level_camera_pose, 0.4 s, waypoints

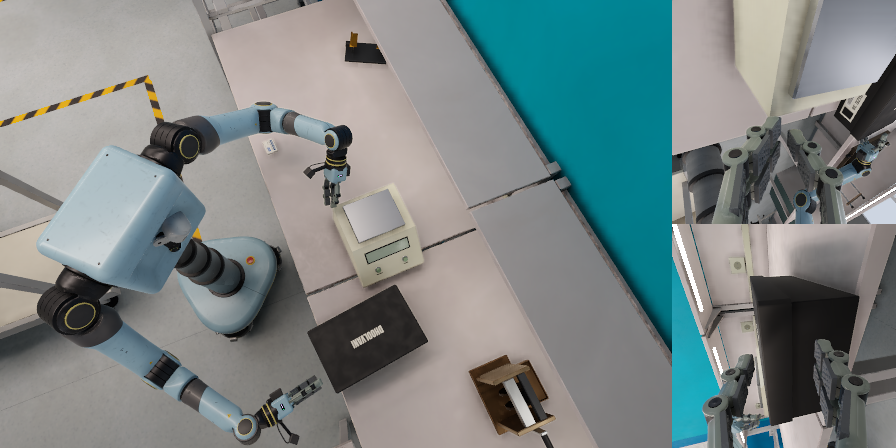R -65 1200 -114, 83 22 50, -19 98 -11, 57. L -22 1141 440, -9 80 -60, 46 -50 -73, 8. Camera 2103, -1 95 31, 100 1 0
R484800221583522550481598489057 L495785360491580440546450427008

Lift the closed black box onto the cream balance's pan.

R484800221584522550481598489057 L498789317520558421535421450057
